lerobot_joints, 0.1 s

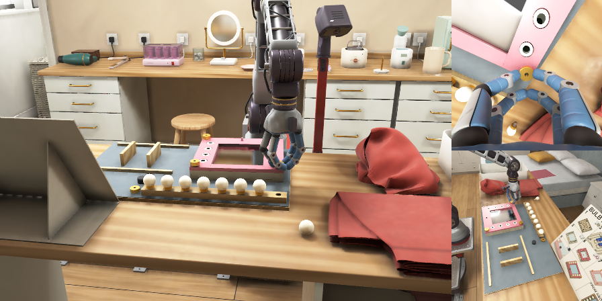R joints -9 8 112 0 60 -112, 758 69 869, 0 0 -100, -51 86 0, 18, tips 18 -17 146, 18 17 146, -18 7 142, -18 -6 142. Torso joints 180. Base. Camera 1786 86 1314, -92 -15 -37, -15 99 -2
{"j1.pos": -8.9, "j2.pos": 8.1, "j3.pos": 112.1, "j4.pos": 0.1, "j5.pos": 59.8, "j6.pos": -111.6, "grip.pos": 14, "thumb_x.pos": 17.9, "thumb_y.pos": -16.9, "thumb_z.pos": 146.0, "index_x.pos": 18.4, "index_y.pos": 17.2, "index_z.pos": 146.4, "middle_x.pos": -18.4, "middle_y.pos": 6.7, "middle_z.pos": 142.1, "ring_x.pos": -18.4, "ring_y.pos": -6.2, "ring_z.pos": 142.1, "t1.pos": 179.5, "forward.pos": 0.0, "left.pos": 0.0, "turn_left.pos": 0.0}

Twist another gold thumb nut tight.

{"j1.pos": -7.7, "j2.pos": 8.3, "j3.pos": 111.8, "j4.pos": 0.1, "j5.pos": 59.8, "j6.pos": -83.3, "grip.pos": 2, "thumb_x.pos": 18.0, "thumb_y.pos": -3.6, "thumb_z.pos": 141.4, "index_x.pos": 18.4, "index_y.pos": -3.8, "index_z.pos": 137.4, "middle_x.pos": -18.4, "middle_y.pos": -0.9, "middle_z.pos": 138.6, "ring_x.pos": -18.4, "ring_y.pos": 1.6, "ring_z.pos": 138.6, "t1.pos": 179.6, "forward.pos": 0.0, "left.pos": -0.2, "turn_left.pos": 0.0}
